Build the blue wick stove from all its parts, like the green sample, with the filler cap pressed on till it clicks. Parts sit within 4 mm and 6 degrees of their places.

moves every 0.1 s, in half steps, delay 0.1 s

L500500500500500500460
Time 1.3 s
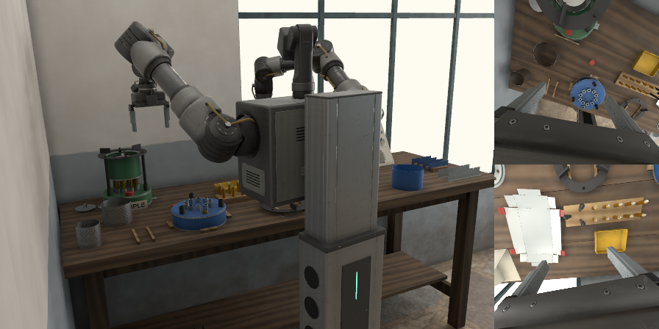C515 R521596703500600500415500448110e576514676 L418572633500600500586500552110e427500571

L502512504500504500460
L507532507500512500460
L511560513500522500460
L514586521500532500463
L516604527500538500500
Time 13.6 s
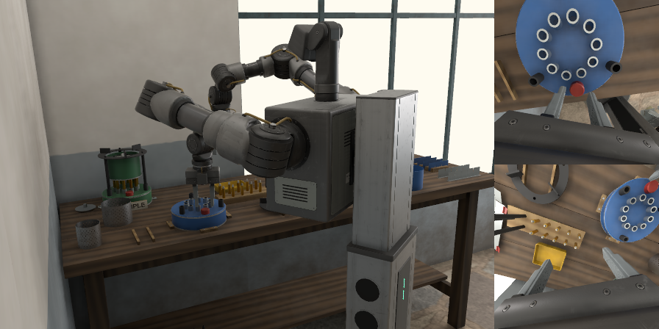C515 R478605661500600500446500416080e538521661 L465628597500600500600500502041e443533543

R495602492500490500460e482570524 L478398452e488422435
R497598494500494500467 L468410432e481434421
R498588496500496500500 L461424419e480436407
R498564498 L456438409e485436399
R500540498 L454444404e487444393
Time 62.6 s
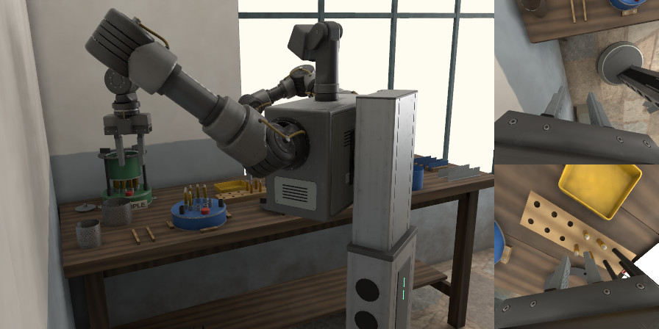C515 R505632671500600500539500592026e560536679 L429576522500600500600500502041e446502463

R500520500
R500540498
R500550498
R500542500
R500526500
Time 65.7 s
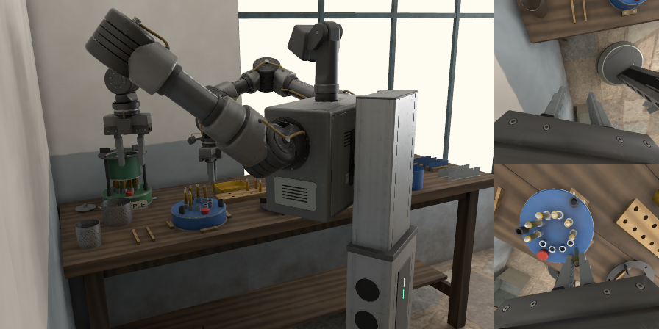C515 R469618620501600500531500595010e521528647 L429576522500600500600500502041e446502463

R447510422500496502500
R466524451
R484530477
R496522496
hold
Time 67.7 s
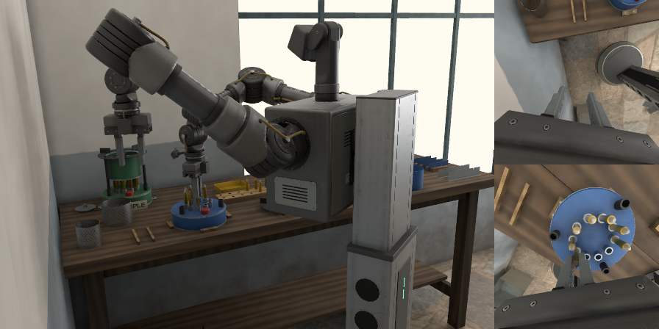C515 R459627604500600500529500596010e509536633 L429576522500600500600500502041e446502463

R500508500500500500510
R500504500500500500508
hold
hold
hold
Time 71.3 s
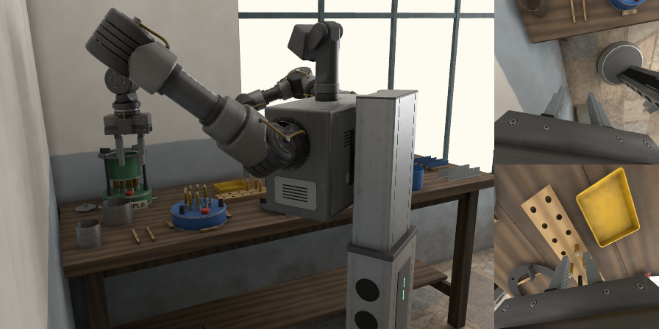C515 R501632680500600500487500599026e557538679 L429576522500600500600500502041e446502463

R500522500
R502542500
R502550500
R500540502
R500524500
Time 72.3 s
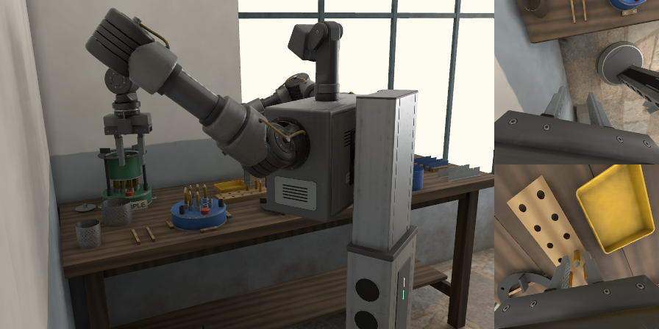C515 R501641680500600500487500599026e556544679 L429576522500600500600500502041e446502463

hold
hold
hold
R500496500
R500480500
R500458498
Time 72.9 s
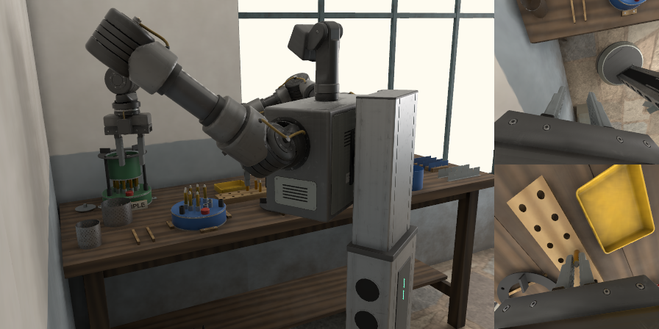C515 R501640680500600500487500599010e556544679 L429576522500600500600500502041e446502463

R495432488
R488418473500496500500
R473430444500492500500
R461458417500490500500
R451480402500488498500
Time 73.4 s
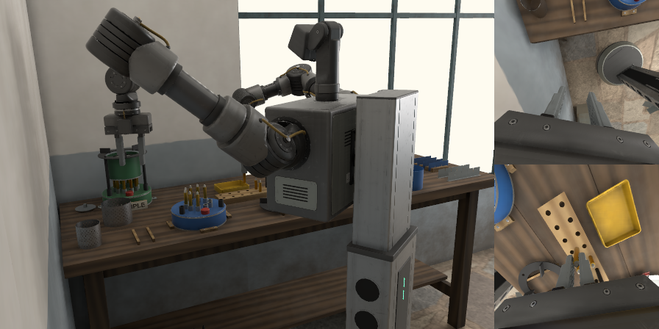C515 R496625670500600500483500599010e554534676 L429576522500600500600500502041e446502463

R449490400500488498500e436484461
R449492400500488500500e434486457
R451492398500488500500e436488455
R451492398500488500500e436492453
R451494398498488500500e435494449
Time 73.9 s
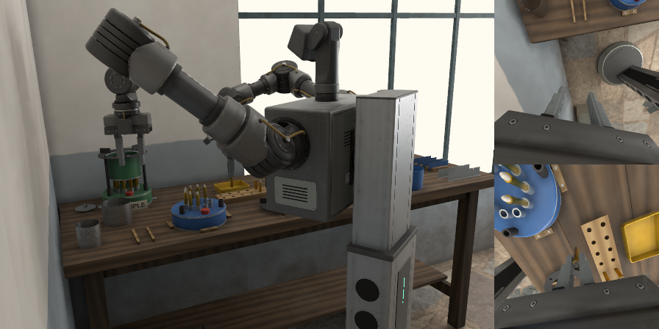C515 R485622648500600500474500597010e541532668 L429576522500600500600500502041e446502463

R449492398498488500500
R449492398500488500500
R449492398500486502500
R451492400500486502500
R454492406500488500500
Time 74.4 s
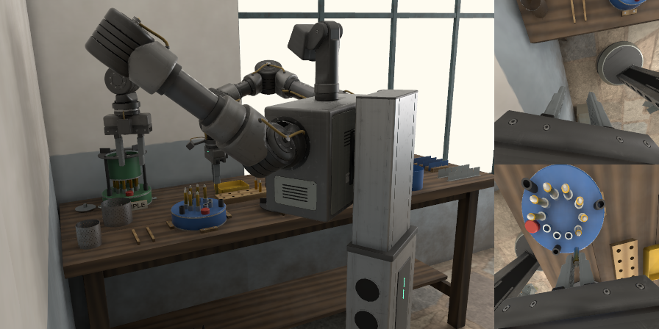C515 R472621623500600500463500593010e524530653 L429576522500600500600500502041e446502463

R459496415500490500500
R471508440
R483516467498496500500
R495516488
hold
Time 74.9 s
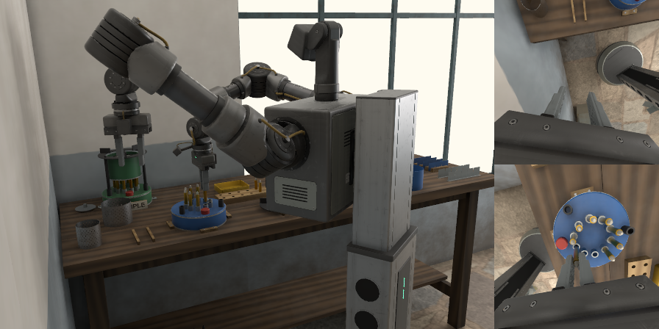C515 R465622607501600500457500591010e514532639 L428576522500600500600500502041e446502463

R500502502500500502500
R500498500
hold
hold
R500502502
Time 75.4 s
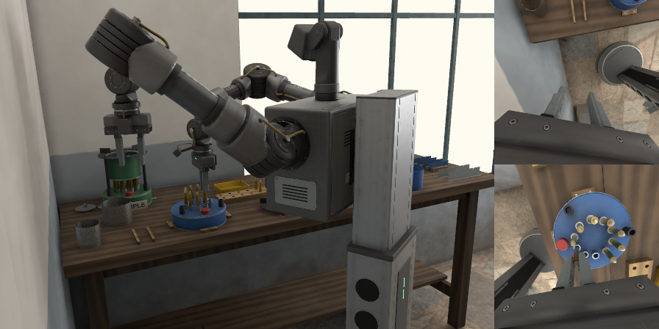C515 R465622607500600500457500590010e513532639 L429576522500600500600500502041e446502463

R500506500
R500508500
R500510500
R500510500
R500510500
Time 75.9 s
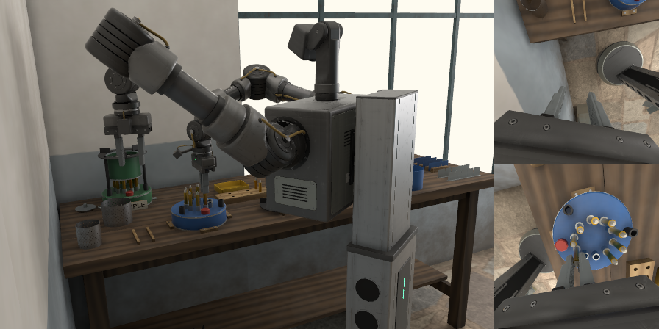C515 R465624607500600500457500590010e513533639 L429576522500600500600500502041e446502463

R500510500
R500510500
R500510500
R500510500
R500510500
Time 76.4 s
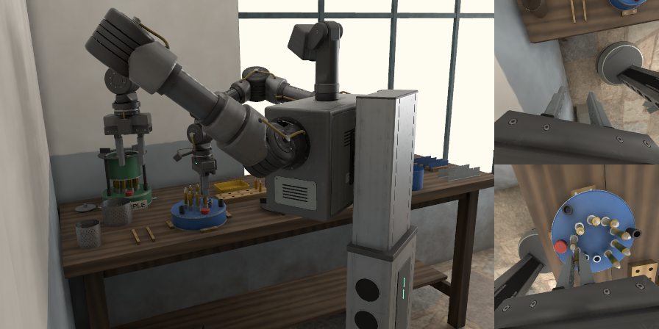C515 R465627607500600500457500590010e512535639 L429576522500600500600500502041e446502463

R500510500
R500508500500500500510
R500504500500500500508
hold
hold
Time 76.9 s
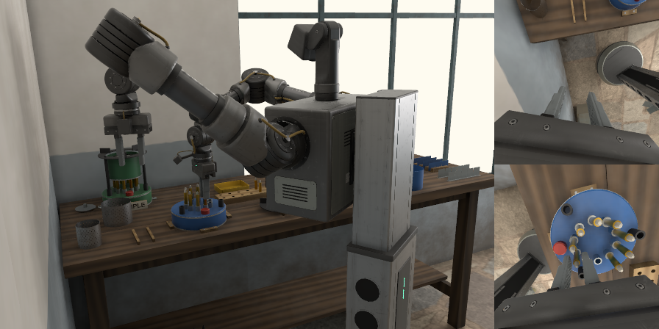C515 R465629607500600500457500590020e512537639 L429576522500600500600500502041e446502463

hold
hold
hold
hold
hold
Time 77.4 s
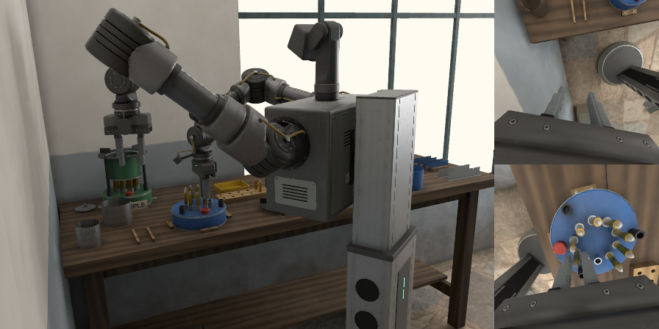C515 R465629607500600500457500590018e512537639 L429576522500600500600500502041e446502463

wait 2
R500478500
R502454502
R509426511500496500500
R520418526500492500508
R541442555500486500500e552448540
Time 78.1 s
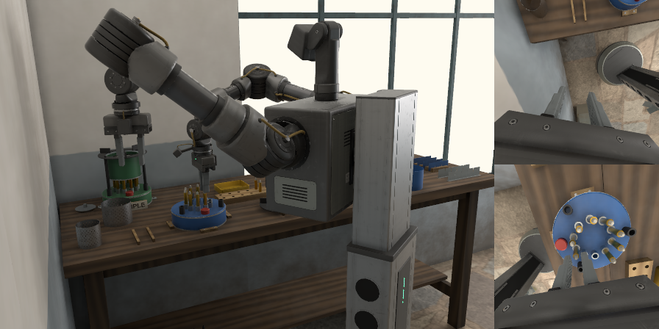C515 R465621608500600500457500590018e514531640 L428576522500600500600500502041e446502463

R559480579500480500500
R570510594500476498500
R571516598500474498500
R571520596500474500500
R568520594500474500500
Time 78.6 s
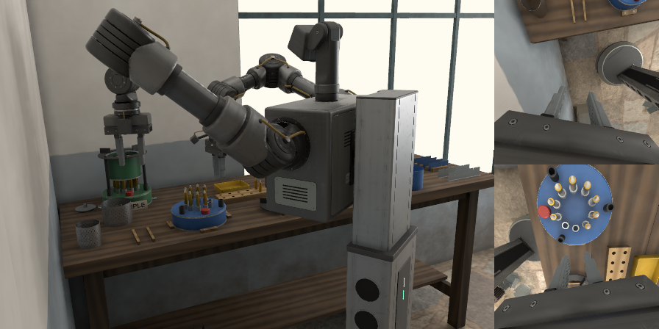C515 R479615626500600500442500581026e529525655 L429576523500600500600500502041e446502463

R570520594500476500500
R571520596500476498500
R571520596500476500500e581506551
R569520596500474500500
R569520596502474500500
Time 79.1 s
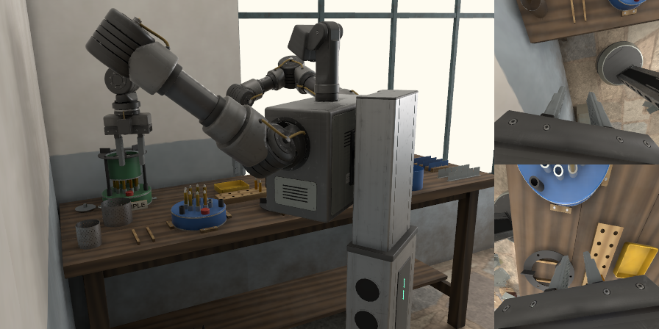C515 R496620650500600500426500567026e549527671 L429576522500600500600500502041e446502463

R568522594502476500500
R564528587500478500500
R555534576500480500500
R536538549500486498500e534542523
R518536523e513538515
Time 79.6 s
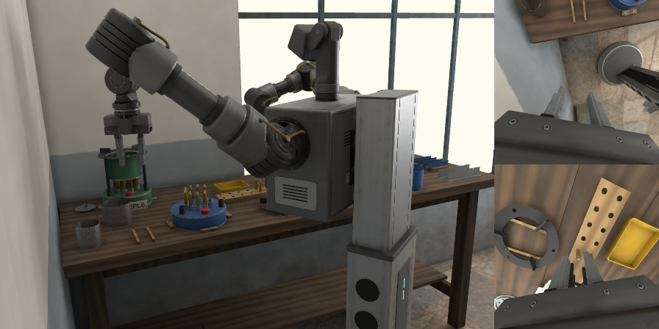C515 R513628674500600500413500549026e569534681 L429576522500600500600500502041e446502463

R503524506
hold
R500500498
hold
hold
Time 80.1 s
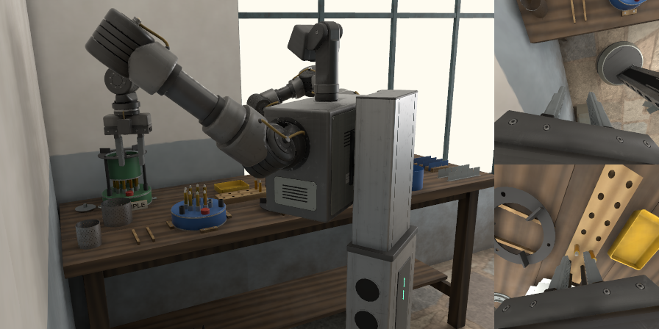C515 R514632675500600500412501548026e569537682 L429576522500600500600500502041e446502463

R500520500
R498540500
R500550500
R500542500
R502526500
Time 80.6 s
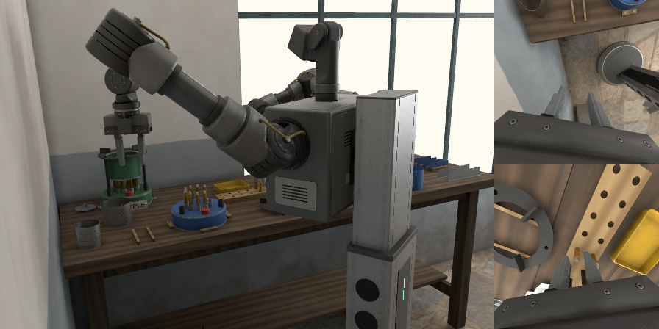C515 R514638675501600500412501548026e568541683 L429576522500600500600500502041e446502463

hold
hold
R500500500500500502474
hold
hold
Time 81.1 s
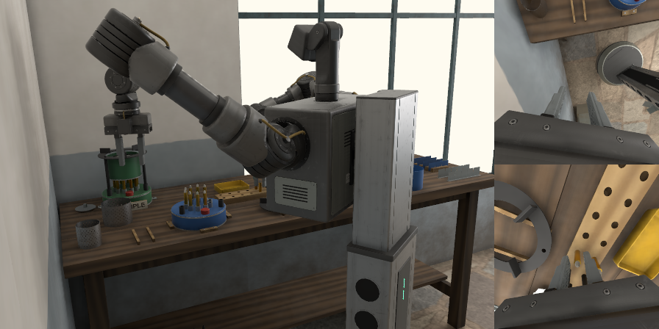C515 R514641675500600500412500548017e568543683 L429576522500600500600500502041e446502463

hold
R500496500
R500480500
R498460498
R493434491
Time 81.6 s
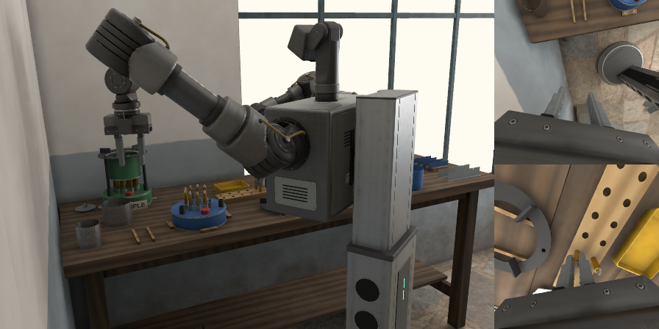C515 R514639675500600500412500548010e569541683 L429576522500600500600500502041e446502463

R484418477500504498500
R466428453500508498500e468450477
R450452430500514500500
R438472415500516500500
R434484411500516500500
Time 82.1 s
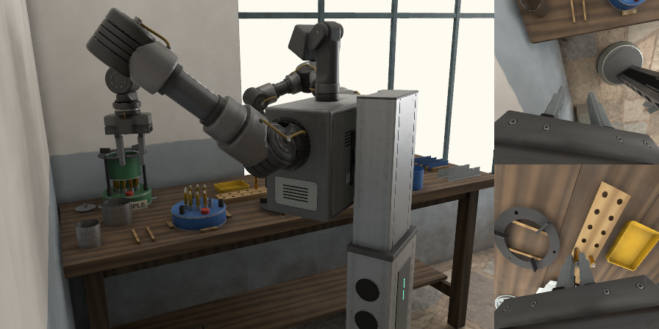C515 R507624665500600500416500554010e560532678 L429576522500600500600500502041e446502463

R434488411500516500500
R434488409500518500500
R434486409500518500500
R432488410500518500500e421486445
R434488411500516500500e425486440
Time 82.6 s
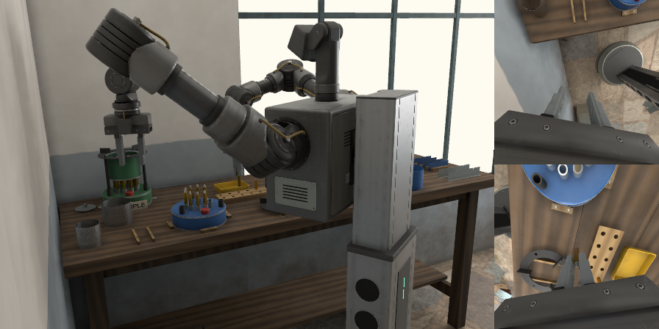C515 R492621645500600500424500565010e544530669 L429576522500600500600500502041e446502463

R434486411500516502500
R436486411500516502500
R436488413498518500500
R439498419498516500500
R448512428500514500500
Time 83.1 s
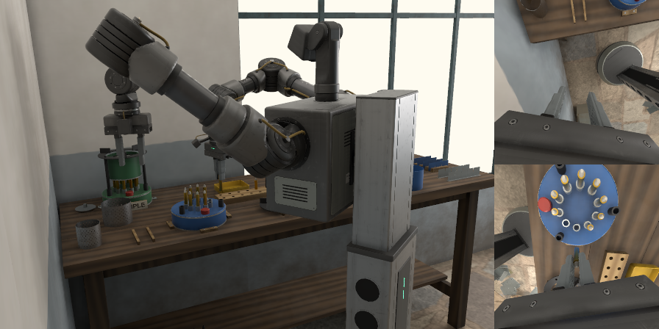C515 R474617621500600500436500576010e522529649 L429576522500600500600500502041e446502463

R466524455
R484528479500504502500
R498520498
hold
hold
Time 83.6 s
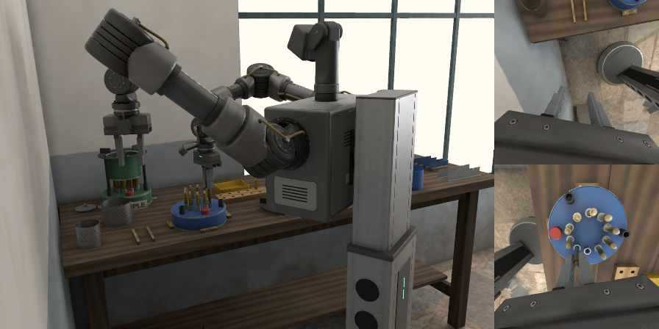C515 R468622613500600500440500580010e517533645 L429576522500600500600500502041e446502463

hold
hold
hold
R500500500
R500504500
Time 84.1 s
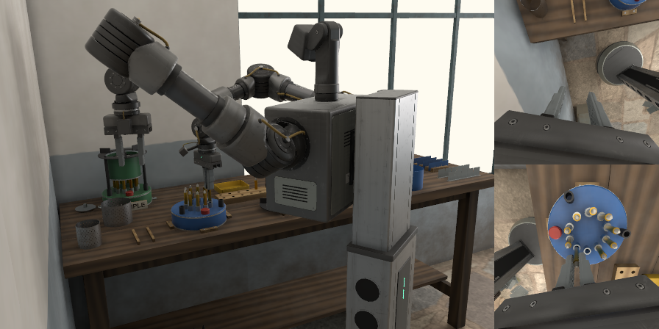C515 R468622613500600500439500580010e517533645 L429576522500600500600500502041e446502463

R500508498
R500510498
R500510500
R500510502
R500510500
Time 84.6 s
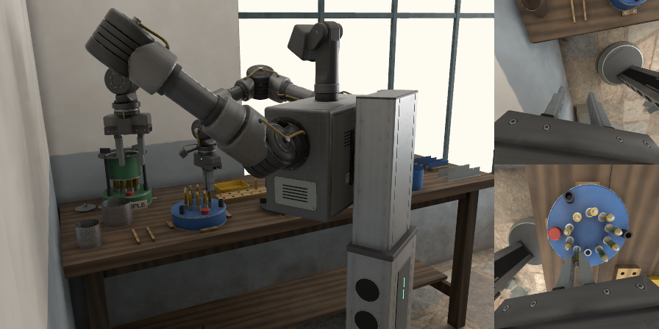C515 R468624612500600500439500580010e516534645 L429576522500600500600500502041e446502463

R500510500
R500510500
R500510500
R500510500
R500510500
